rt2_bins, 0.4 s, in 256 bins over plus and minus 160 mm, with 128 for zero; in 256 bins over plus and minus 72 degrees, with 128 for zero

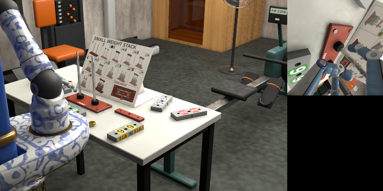R 383 322 63, 68 -20 -71, 69 -16 71, 58, tips 0 28 103, 36 21 147, -36 21 147. Base. Camera -659 -1139 773, 68 63 -39, 68 -74 0

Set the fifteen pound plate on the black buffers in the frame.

0 133 160 136 158 148 94 141 128 75 162 130 129 127 126 129 127 128 128 128
